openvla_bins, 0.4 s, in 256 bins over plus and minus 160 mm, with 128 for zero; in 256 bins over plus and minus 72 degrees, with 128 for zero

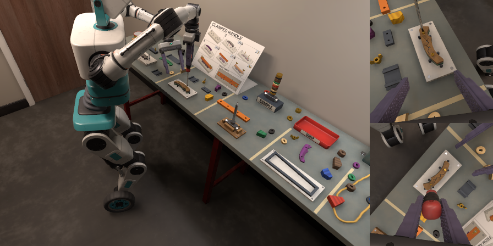R 24 -329 1318, -5 72 70, 28 -66 70, 33. L -57 -320 1502, 22 95 21, -89 28 -35, 90. Base. Camera 889, 5 -72 -70

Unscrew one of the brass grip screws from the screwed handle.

128 129 126 124 181 179 0 128 128 128 128 128 128 180 128 128 128
